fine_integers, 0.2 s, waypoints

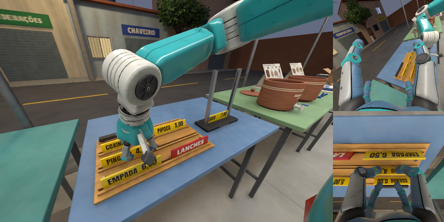R 397 -131 109, 33 -5 -94, 77 60 23, 43, tips 0 -28 123, 28 0 123, 0 28 123, -28 0 123. L 415 177 395, 46 -88 -7, -82 -46 33, 126, tips 0 73 123, 73 0 123, 0 -73 123, -73 0 123. Base. Head -37 25. Camera 151 -54 338, 73 -54 -43, -60 -80 0
39733,-13069,10867,12742,25134,1485,4252,0,-2825,12296,2780,0,12273,0,2767,12316,-2821,0,12259,41476,17705,39490,16884,-6618,12776,12610,0,7272,12312,7280,0,12308,0,-7281,12308,-7280,0,12308,0,0,0,-6382,4434

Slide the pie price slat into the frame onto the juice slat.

39971,-11151,10949,12708,25041,1561,4298,0,-2809,12292,2869,0,12268,0,2799,12325,-2831,0,12254,41447,17669,39513,16880,-6625,12773,12610,0,7274,12311,7282,0,12307,0,-7282,12307,-7282,0,12307,24,-1,-1,-6366,4436
